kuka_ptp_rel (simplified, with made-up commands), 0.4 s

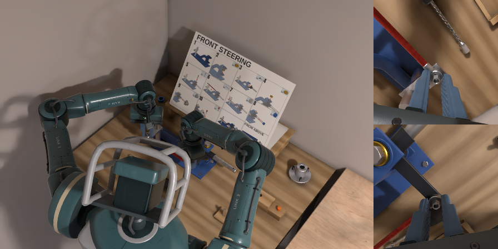R joints 117 -5 -124 77 -53 66 106, 457 62 116, 0 -1 -100, -64 -77 0, 17. L joints 98 49 -98 92 -85 87 -113, 500 259 117, 0 0 -100, -40 92 0, 17. Torso joints 376. Base. Camera -497 -378 1533, 59 28 -76, 46 -89 2

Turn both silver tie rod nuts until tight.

R: PTP_REL {A1 -4.47, A2 2.87, A3 6.93, A4 0.25, A5 -8.09, A6 4.88, A7 -46.65}
L: PTP_REL {A1 1.62, A2 0.00, A3 -1.69, A4 0.07, A5 1.14, A6 -0.52, A7 49.77}
SET_torso({t1 -3.3})
